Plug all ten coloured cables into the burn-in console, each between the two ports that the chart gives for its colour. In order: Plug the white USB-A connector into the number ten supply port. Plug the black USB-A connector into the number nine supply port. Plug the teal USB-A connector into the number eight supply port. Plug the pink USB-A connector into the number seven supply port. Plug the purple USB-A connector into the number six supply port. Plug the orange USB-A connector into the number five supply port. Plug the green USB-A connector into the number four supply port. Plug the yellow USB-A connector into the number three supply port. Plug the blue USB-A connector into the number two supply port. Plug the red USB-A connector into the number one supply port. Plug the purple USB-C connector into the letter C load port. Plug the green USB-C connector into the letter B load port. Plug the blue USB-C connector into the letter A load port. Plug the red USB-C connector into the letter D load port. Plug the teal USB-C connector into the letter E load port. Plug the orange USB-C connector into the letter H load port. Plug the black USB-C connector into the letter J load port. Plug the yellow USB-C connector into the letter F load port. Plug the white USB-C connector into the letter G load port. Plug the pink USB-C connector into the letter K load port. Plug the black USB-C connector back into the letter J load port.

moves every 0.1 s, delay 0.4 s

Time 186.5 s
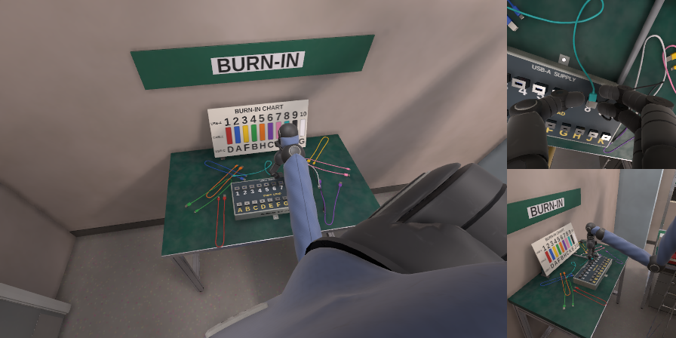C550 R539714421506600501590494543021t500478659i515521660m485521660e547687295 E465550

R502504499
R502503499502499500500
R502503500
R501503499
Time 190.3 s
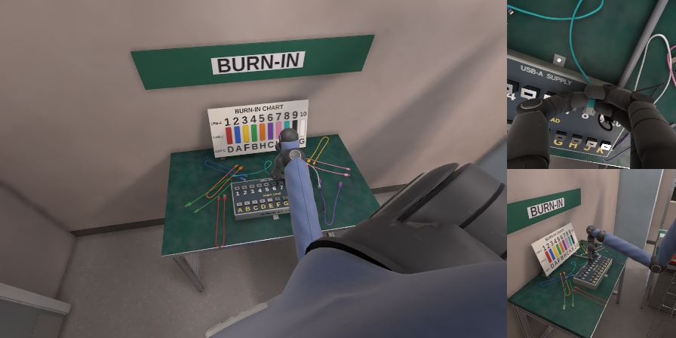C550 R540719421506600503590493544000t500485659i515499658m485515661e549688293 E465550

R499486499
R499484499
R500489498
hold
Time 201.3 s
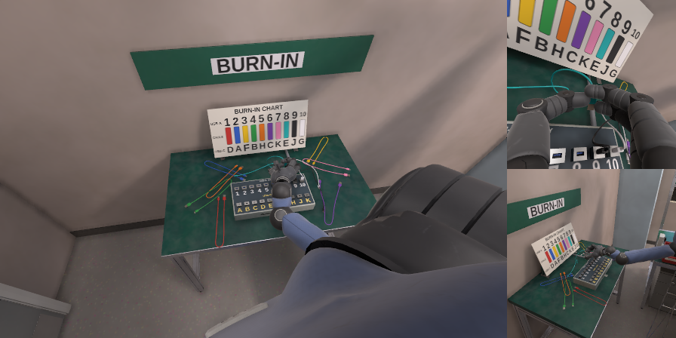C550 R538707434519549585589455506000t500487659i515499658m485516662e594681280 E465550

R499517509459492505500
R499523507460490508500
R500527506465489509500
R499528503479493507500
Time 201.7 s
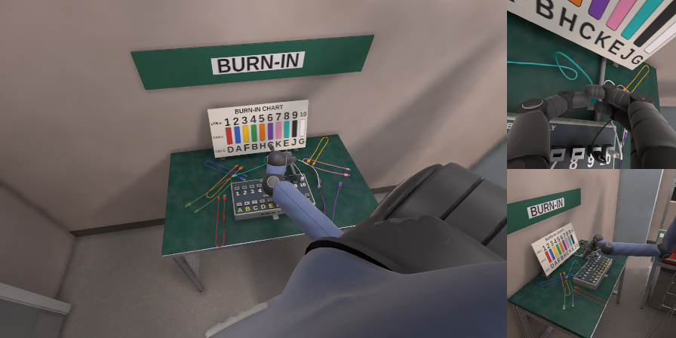C550 R537713439518583552587462530000t500487658i515499658m485515662e580682300 E465550

R500524501492498503500
R501517498
R501509498
R500503499501500499500
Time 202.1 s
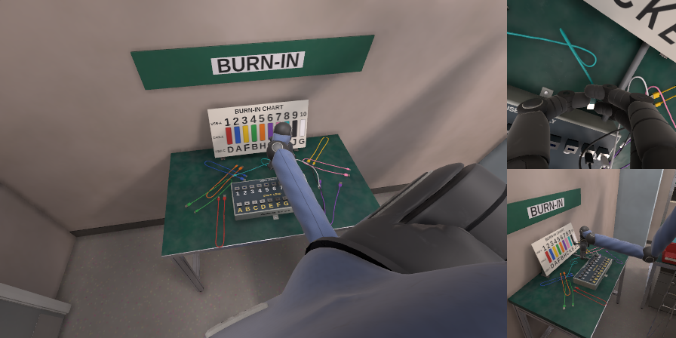C550 R537725441504600504583495556000t500487658i515499658m485515662e556681315 E465550

hold
hold
hold
hold
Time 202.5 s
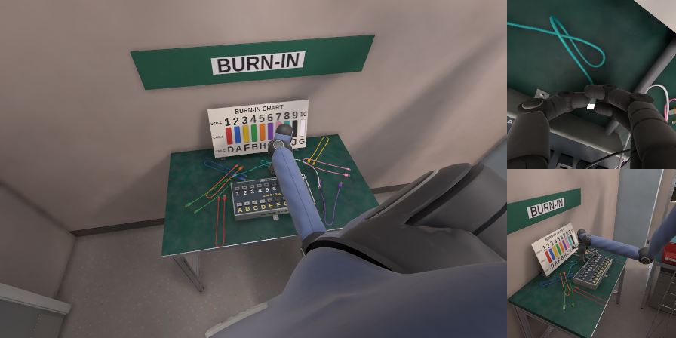C550 R536732441502600501583498556000t500487658i515499658m485516662e553682314 E465550

hold
R501498499
R501498499
hold
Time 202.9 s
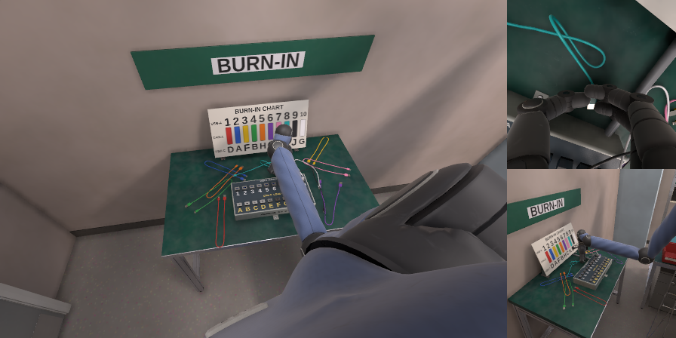C550 R536732441503600501583497556000t500487658i515499658m485516662e553682314 E465550

hold
R500501498
R500504498t500507496i500498499
R500505499t500506497i500499500m500490495
R499503499
R499502499t500503498i500504501m500494496
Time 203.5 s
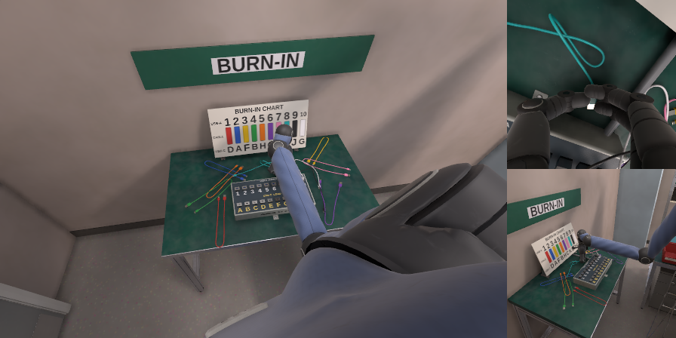C550 R537732441503600501583497556000t500487658i515499658m485516662e553682314 E465550

Rt500497499i500511501m500499497
Rt500493501i500517502m500504498
Rt500492501i500517502
Rt500495500i500512501
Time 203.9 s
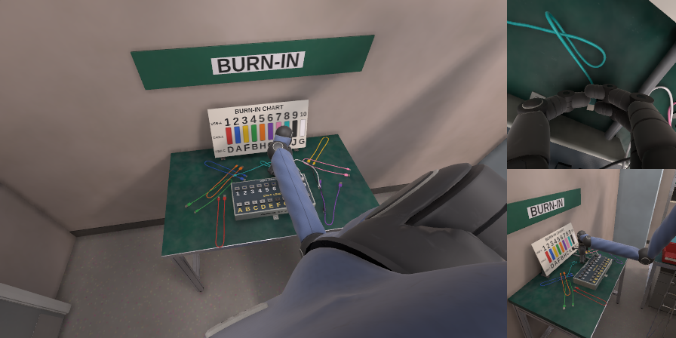C550 R537734441503600501583497556000t500486659i515499658m485516662e552682314 E465550

Ri500508500
Ri500505500
hold
R499498501i500502501
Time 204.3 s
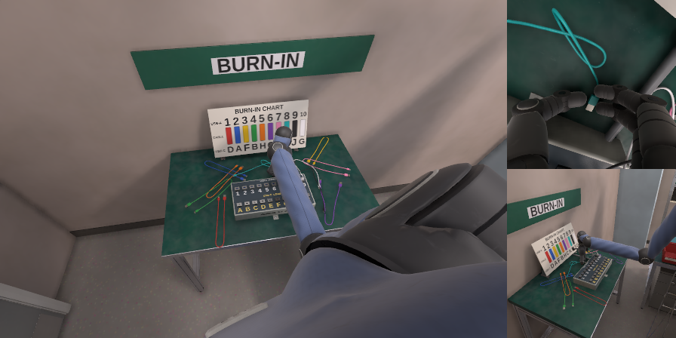C550 R537735441503600501583497556017t500479659i515517660m485519660e552682314 E465550

R498498503
R498498503i500500501
hold
hold
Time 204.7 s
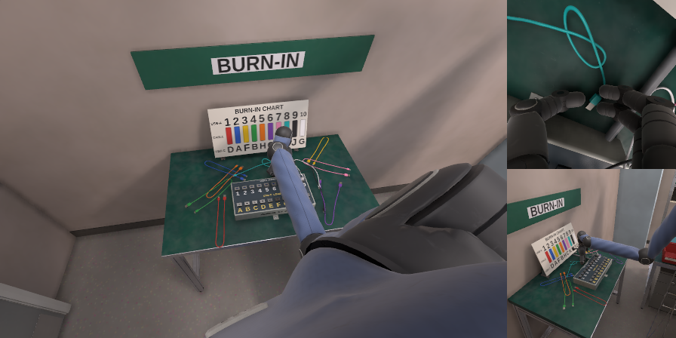C550 R537735441503600501583497556019t500479658i515521660m485519660e552682314 E465550

Ri500499500
hold
Ri500499500
Ri500499500
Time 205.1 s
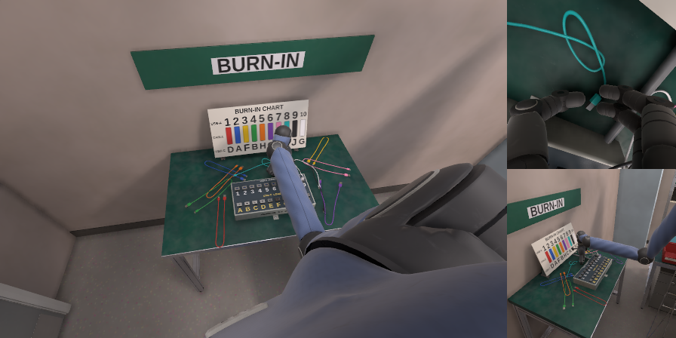C550 R536735442503600501583497556019t500479658i515521660m485519660e551681315 E465550

R499500499
R500501499i500499500
R500502498
R499498499
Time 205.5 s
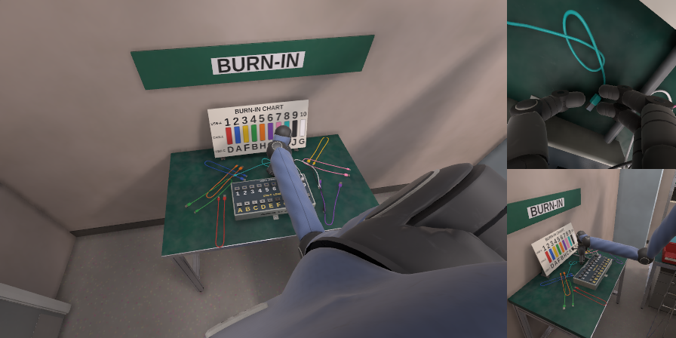C550 R536735442503600501583497556019t500479658i515520660m485519660e551681315 E465550

hold
R500498498
hold
hold
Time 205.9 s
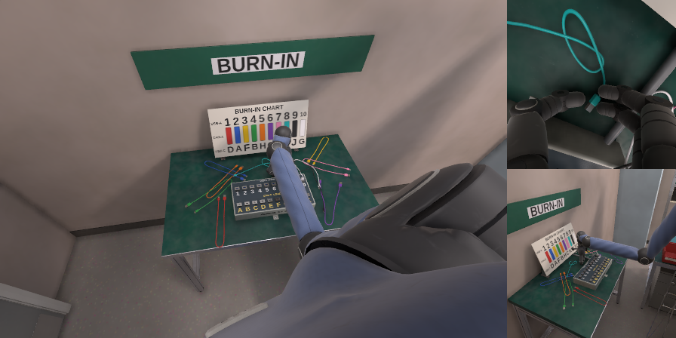C550 R536735442503600501583497556019t500479658i515520660m485519660e551681315 E465550

hold
R500498499
R500496499
R500492499t500497500i500503500m500503500
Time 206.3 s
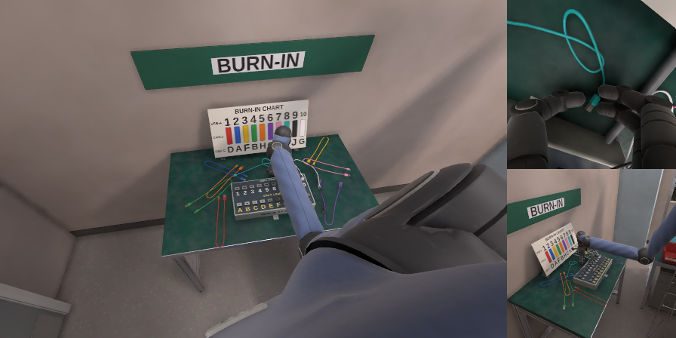C550 R536735442503600501583497556018t500479658i515519660m485519660e551681315 E465550

R502487500
R504485502t500498500i500503500
R503489501
hold
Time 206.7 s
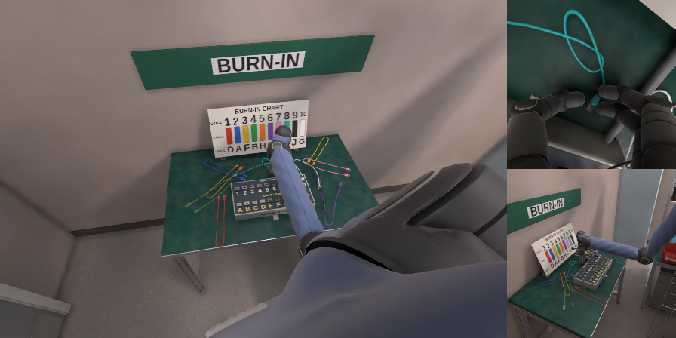C550 R536734442503600501583497556019t500478658i515520660m485520660e552681315 E465550

R500498499
hold
hold
hold
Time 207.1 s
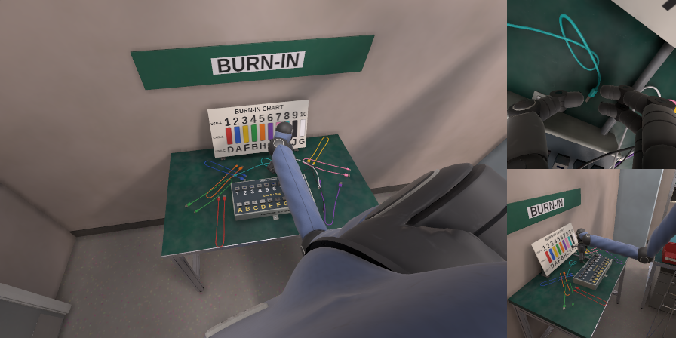C550 R537730443503600501583497556024t500476658i515522660m485522660e553681316 E465550

hold
hold
hold
hold
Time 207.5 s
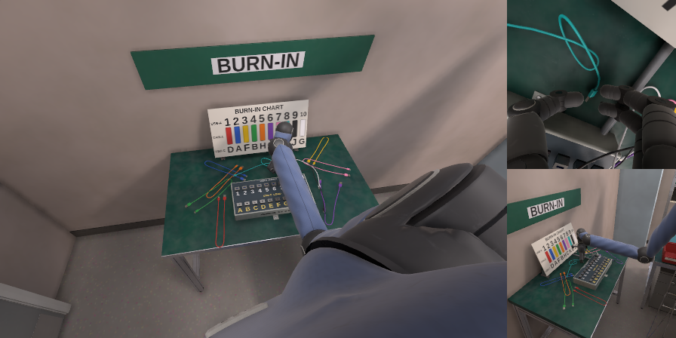C550 R537730443503600501583497556024t500476658i515522660m485522660e554681316 E465550

hold
hold
hold
R500498500499505503500
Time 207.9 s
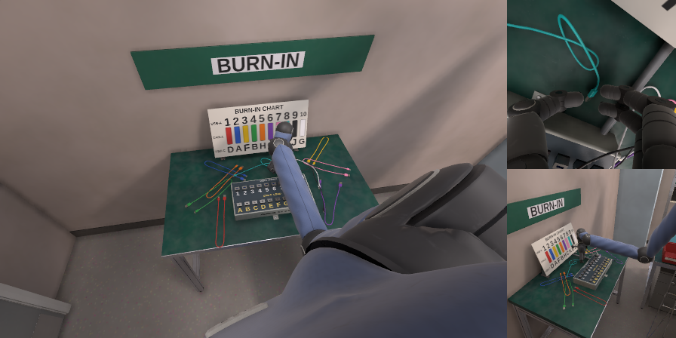C550 R537730443503600501583497556024t500476658i515522660m485522660e553681316 E465550

R500498502499510505500
R500498503498511506500
R500499502498511506500
R500498502498512506500
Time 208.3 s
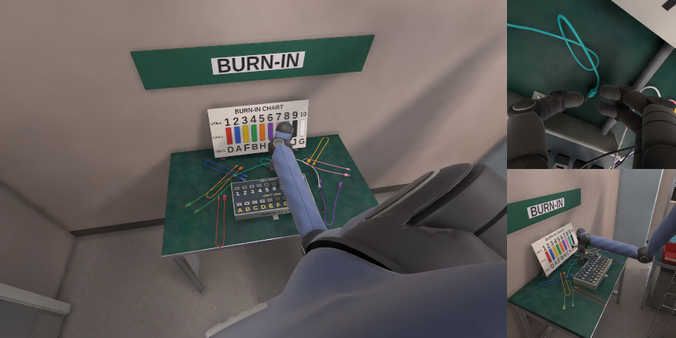C550 R537730443501600500584499554024t500476658i515522660m485522660e552681317 E465550

R501498501498512505500
R501498502498512505500
R500499502499511505500
R500499501499506503500
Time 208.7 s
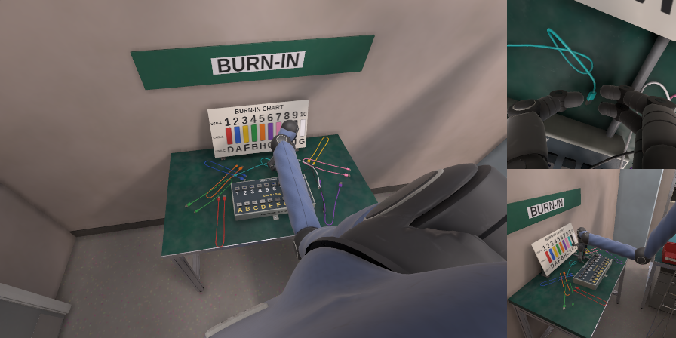C550 R537730445491600498592509539024t500476658i515523660m485522660e546680319 E465550

R500498499500502501500
hold
R500498498
hold
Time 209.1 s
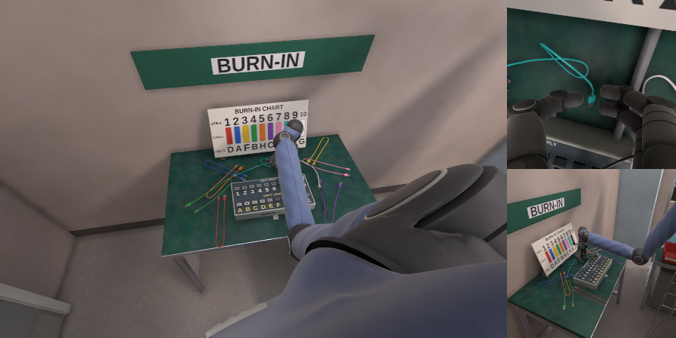C550 R537730446484599498596516525024t500476658i515523660m485522660e541679321 E465550

hold
Rt500505500i500496500m500496500
R500498500t500506500i500495500m500495500
R500498500500499499500i500495500m500495500
